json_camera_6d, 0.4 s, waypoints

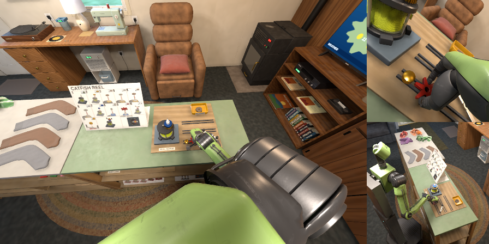R 66 119 805, 0 56 83, -21 -81 55, 17, tips 15 24 124, 15 69 125, 6 43 74, -10 40 66. Base. Head -31 56. Camera 759, 0 -56 -83
{"arm": {"position": [0.066, 0.119, 0.805], "rotation": [-0.979, 0.170, -0.117, -0.206, -0.810, 0.549], "gripper": 0.017, "thumb": [0.015, 0.024, 0.124], "index": [0.015, 0.069, 0.125], "middle": [0.006, 0.043, 0.074], "ring": [-0.010, 0.040, 0.066]}, "base": [0.000, 0.000, 0.000], "head": [-0.539, 0.974]}

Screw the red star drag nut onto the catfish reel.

{"arm": {"position": [0.066, 0.118, 0.805], "rotation": [-0.979, 0.167, -0.116, -0.203, -0.810, 0.551], "gripper": 0.000, "thumb": [0.016, 0.040, 0.121], "index": [0.017, 0.053, 0.122], "middle": [0.006, 0.043, 0.071], "ring": [-0.010, 0.040, 0.063]}, "base": [0.000, 0.000, 0.000], "head": [-0.537, 0.973]}
